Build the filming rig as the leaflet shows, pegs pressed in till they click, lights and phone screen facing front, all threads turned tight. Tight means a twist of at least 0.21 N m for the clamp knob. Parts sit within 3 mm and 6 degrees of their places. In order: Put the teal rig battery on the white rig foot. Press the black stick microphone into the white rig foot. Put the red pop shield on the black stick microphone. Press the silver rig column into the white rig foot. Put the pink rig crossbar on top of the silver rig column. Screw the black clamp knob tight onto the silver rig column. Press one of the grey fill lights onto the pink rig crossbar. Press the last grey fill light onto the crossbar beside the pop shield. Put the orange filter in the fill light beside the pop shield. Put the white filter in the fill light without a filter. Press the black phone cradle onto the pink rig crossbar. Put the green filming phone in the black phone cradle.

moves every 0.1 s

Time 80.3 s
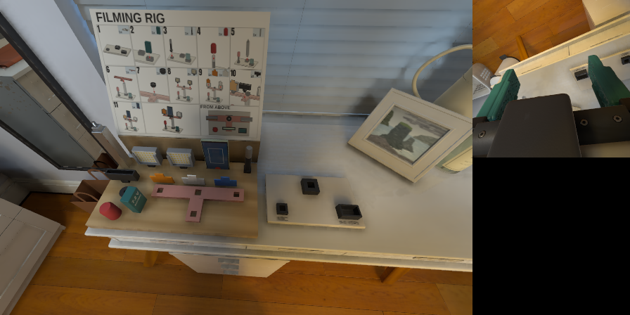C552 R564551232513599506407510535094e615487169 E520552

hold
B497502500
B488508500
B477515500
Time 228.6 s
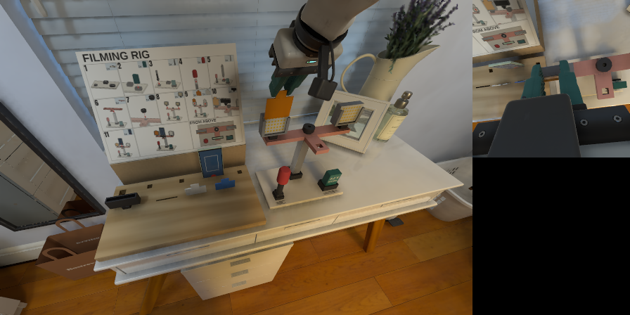C544 R524543346488582556597500522023e600500268 E504544

R499506502500500500500
R500507501
hold
R500502500500500500500
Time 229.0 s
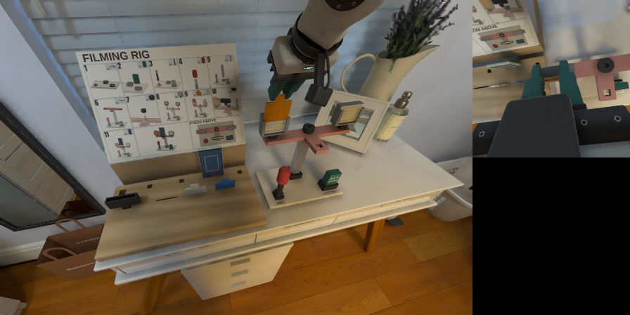C544 R524545347488582555598499522023e600501268 E504544

hold
hold
R500506500498500500500
R500512500497500499500
R500515500
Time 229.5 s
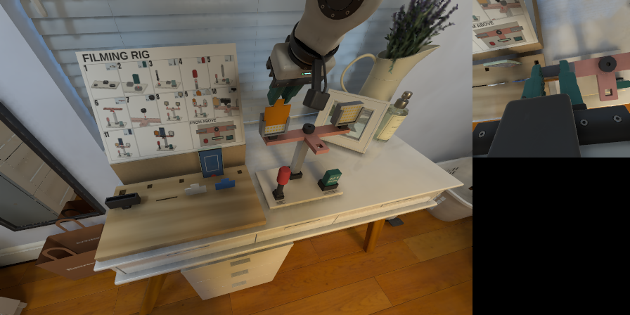C544 R524548347489584553598499522023e599502269 E504544

R500514499
R500514499
R500513500
R500508500
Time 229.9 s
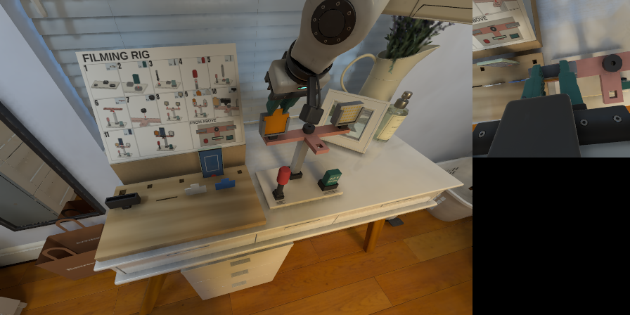C544 R524554347489584553598499522023e600505270 E504544

hold
hold
R500500500
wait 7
R500500500500500500515
hold
hold
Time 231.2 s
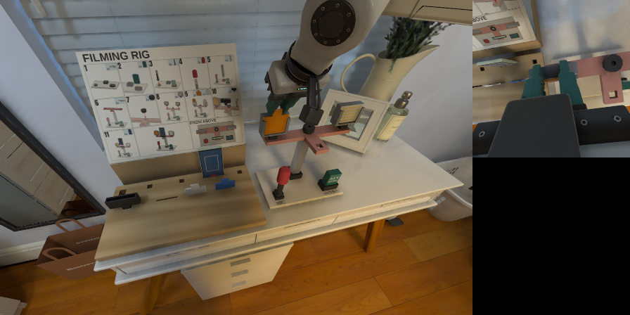C544 R524554347489584553598499522024e600505270 E504544

hold
hold
hold
hold
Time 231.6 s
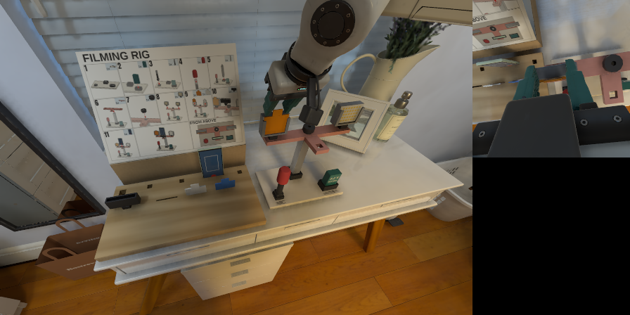C544 R524554347489584553598499522038e600505270 E504544

R500495498
R500488496
R501483495
R501483495
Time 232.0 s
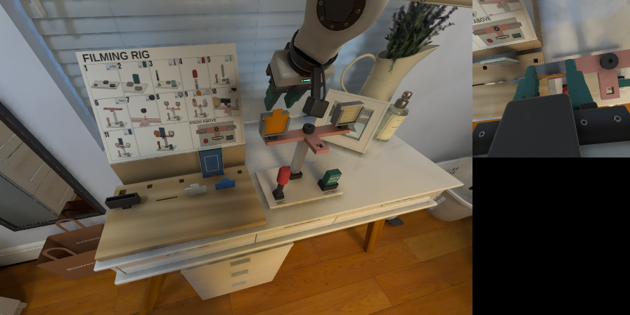C544 R524549345489584553598499522038e600503269 E504544

R501488496
hold
hold
R499499499
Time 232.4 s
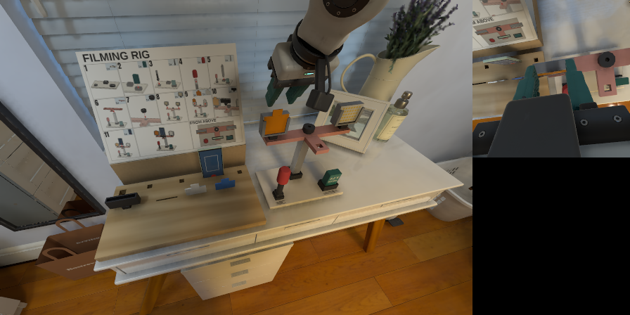C544 R525547345489584553598499522038e600501268 E504544

R495497496
R488494493
R477496490
R467502488501500501500
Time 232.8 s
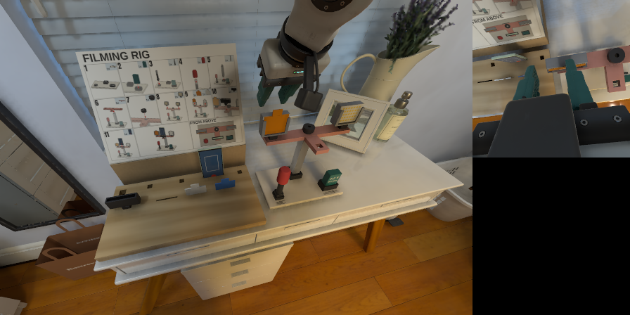C544 R517546342488584553598499522038e597500269 E504544

R461514487
R460525487
R461534487501500500500
R463538488
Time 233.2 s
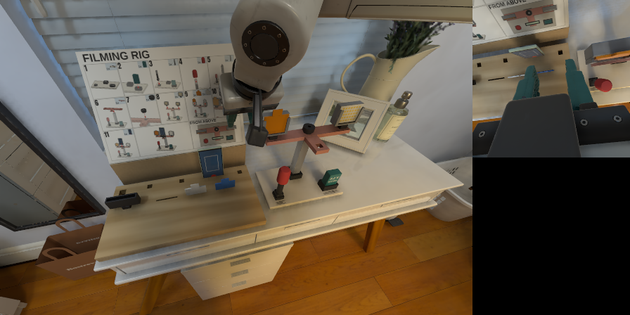C544 R501557337488583555598500522038e587501276 E504544

R465540489501500500500
R466541489
R467542489501500501500
R468542489
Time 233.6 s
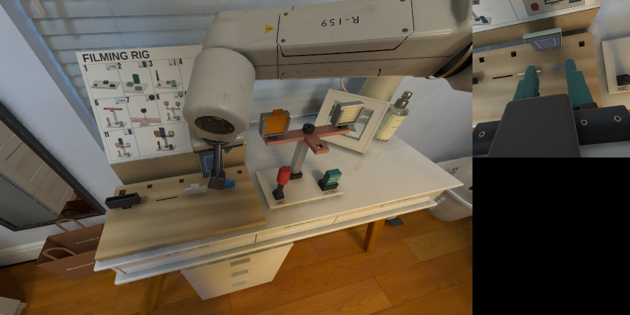C544 R487575332488582556598500522038e575508284 E504544

R469542490501500500500
R470541491501500500500e468528513
R472539492501500501500
R476535493501500501500
